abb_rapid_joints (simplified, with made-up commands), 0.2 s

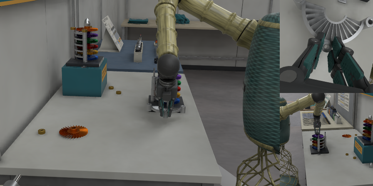R joints 117 13 61 125 -76 -82 4, 501 4 72, 4 -41 -91, -99 -10 0, 18. Torso joints 565. Base. Camera 365 1388 579, 17 -94 -30, -98 -19 3
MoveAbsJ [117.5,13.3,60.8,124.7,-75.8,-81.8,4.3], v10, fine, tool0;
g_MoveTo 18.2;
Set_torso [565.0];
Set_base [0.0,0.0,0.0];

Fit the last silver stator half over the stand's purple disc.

MoveAbsJ [118.0,13.5,61.1,124.7,-75.2,-82.2,3.9], v40, fine, tool0;
g_MoveTo 0.0;
